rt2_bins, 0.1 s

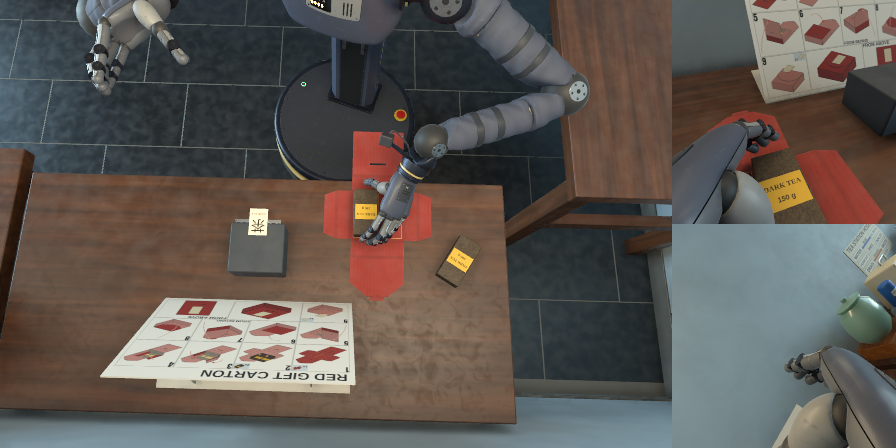R 514 -150 482, 77 64 0, 64 -76 8, 96, tips 15 -12 123, 21 106 124, 4 106 125, -13 107 122, -28 104 102. L 481 204 34, 22 -53 -82, -96 -28 -7, 96, tips 15 24 116, 21 -116 118, 4 -118 118, -12 -117 116, -28 -112 97. Camera 777 234 1075, -23 -8 -97, -33 94 0

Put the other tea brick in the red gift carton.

0 128 128 128 128 128 128 0 128 128 128 128 128 128 128 128 128 128 128 128 128 128 128 128 128 128 128 128 128 0 128 128 128 128 128 128 128 128 128 128 127 127 128 127 127
